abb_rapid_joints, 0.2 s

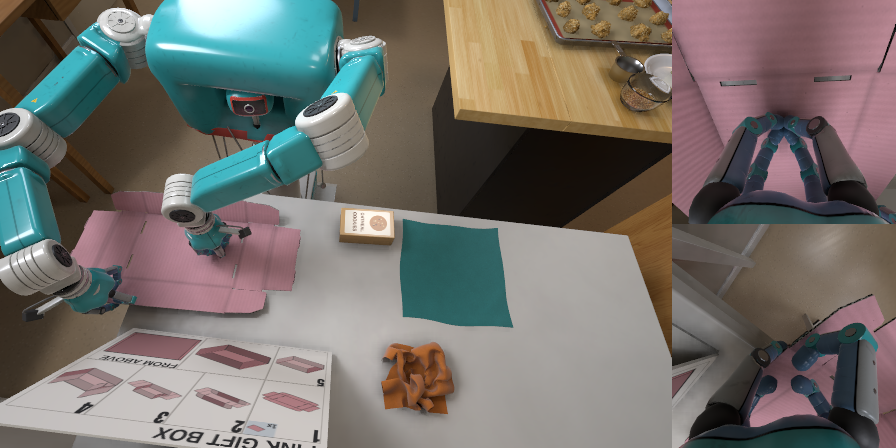R joints 85 37 -65 61 84 -92 -140, 606 -193 773, 0 1 -100, -100 0 0, 10, tips 0 -3 125, 19 0 91, 0 20 91, -19 0 91. L joints 116 22 -104 85 -65 64 121, 456 -14 775, 1 0 -100, 71 71 1, 3, tips 0 8 123, 8 0 123, 0 -8 123, -8 0 123. Torso joints 273. Base. Camera 726 267 1488, -47 -1 -88, -13 99 5
T_ROB_R: MoveAbsJ [85.3,37.2,-64.9,61.1,83.8,-91.9,-139.5], vmax, fine, tool0;
T_ROB_R: g_MoveTo 9.7;
T_ROB_R: Set_thumb [0.0,-3.4,124.8];
T_ROB_R: Set_index [19.5,0.0,90.8];
T_ROB_R: Set_middle [0.0,19.7,91.3];
T_ROB_R: Set_ring [-19.5,0.0,90.8];
T_ROB_L: MoveAbsJ [116.3,22.3,-104.3,84.5,-65.4,63.6,121.1], vmax, fine, tool0;
T_ROB_L: g_MoveTo 2.6;
T_ROB_L: Set_thumb [0.0,8.1,123.1];
T_ROB_L: Set_index [8.4,0.0,123.0];
T_ROB_L: Set_middle [0.0,-8.0,122.9];
T_ROB_L: Set_ring [-8.2,0.0,123.0];
Set_torso [273.5];
Set_base [0.0,0.0,0.0];

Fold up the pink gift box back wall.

T_ROB_R: MoveAbsJ [85.9,37.8,-64.5,62.0,84.2,-92.9,-139.0], vmax, fine, tool0;
T_ROB_R: g_MoveTo 0.0;
T_ROB_R: Set_thumb [0.0,2.6,121.7];
T_ROB_R: Set_index [19.0,0.0,91.5];
T_ROB_R: Set_middle [0.0,19.4,91.1];
T_ROB_R: Set_ring [-19.0,0.0,91.5];
T_ROB_L: MoveAbsJ [115.1,21.4,-105.1,84.1,-66.0,62.7,121.1], vmax, fine, tool0;
T_ROB_L: g_MoveTo 3.6;
T_ROB_L: Set_thumb [0.0,7.4,123.2];
T_ROB_L: Set_index [10.1,0.0,124.1];
T_ROB_L: Set_middle [0.0,-9.8,124.1];
T_ROB_L: Set_ring [-9.5,0.0,124.4];
Set_base [0.2,0.0,0.0];
